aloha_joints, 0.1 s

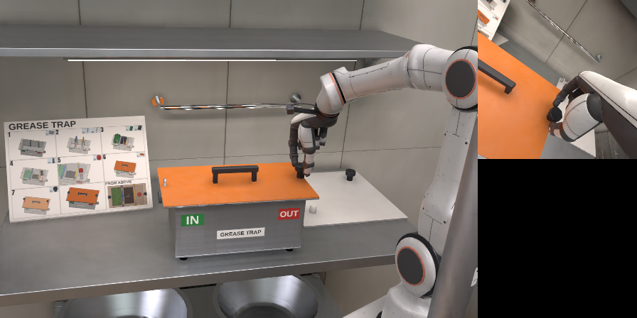R joints 13 -8 120 -21 36 8, 571 -119 226, 1 0 -100, 92 -38 1, 24, tips 15 34 177, 27 96 178, 9 64 99, -14 59 88, -31 57 79. Torso joints 518. Base. Camera -352 786 761, 74 -55 -38, -58 -81 5
[0.226, -0.134, 2.089, -0.359, 0.634, 0.140, 0.18, 0.015, 0.034, 0.177, 0.027, 0.096, 0.178, 0.009, 0.064, 0.099, -0.014, 0.059, 0.088, -0.031, 0.057, 0.079, 0.518, 0.000, 0.000, 0.000]

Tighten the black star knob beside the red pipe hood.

[0.226, -0.134, 2.089, -0.359, 0.635, 0.140, 0.08, -0.003, 0.045, 0.177, 0.045, 0.086, 0.178, 0.009, 0.064, 0.099, -0.014, 0.059, 0.088, -0.030, 0.057, 0.080, 0.518, 0.000, 0.000, 0.000]
